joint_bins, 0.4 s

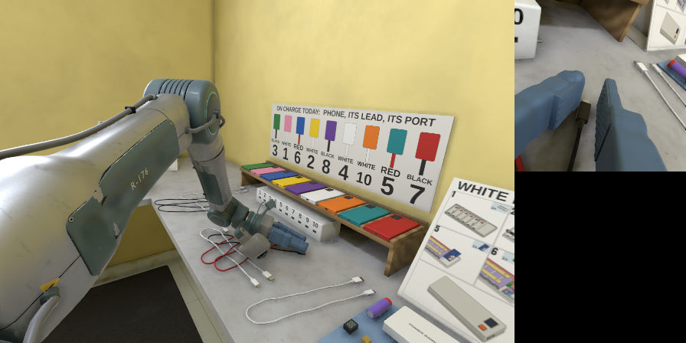R joints -71 66 80 -76 77 -42, 455 499 29, 87 -39 -31, -37 -92 12, 17. Torso joints 143. Base. Camera 199 -83 426, 19 94 -28, 98 -19 4

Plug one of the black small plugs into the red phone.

128 132 125 128 128 129 48 128 128 128 128
